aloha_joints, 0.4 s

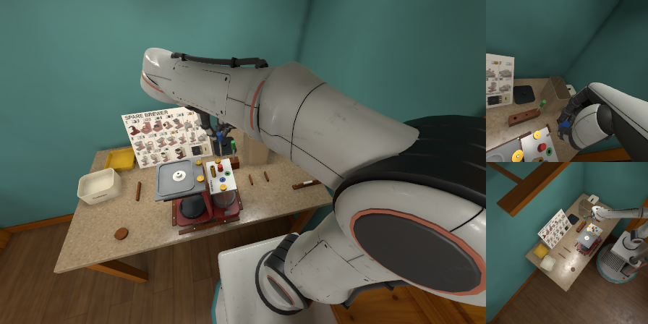R joints -30 -9 111 -65 89 65, 501 108 405, 1 0 -100, 63 -78 1, 9, tips 22 51 177, 34 80 178, 8 82 179, -14 61 79, -31 60 72. Torso joints 515. Base. Camera 15 139 827, 62 -15 -77, -24 -97 0
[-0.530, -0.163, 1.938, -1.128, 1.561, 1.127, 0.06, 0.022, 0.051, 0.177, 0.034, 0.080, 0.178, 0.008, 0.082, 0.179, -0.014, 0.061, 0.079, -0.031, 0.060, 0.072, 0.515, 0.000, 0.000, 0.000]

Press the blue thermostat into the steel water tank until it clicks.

[-0.628, -0.150, 1.962, -1.204, 1.850, 1.324, 0.00, 0.023, 0.077, 0.168, 0.032, 0.070, 0.174, 0.008, 0.067, 0.172, -0.015, 0.060, 0.079, -0.031, 0.060, 0.072, 0.515, 0.000, 0.000, 0.000]
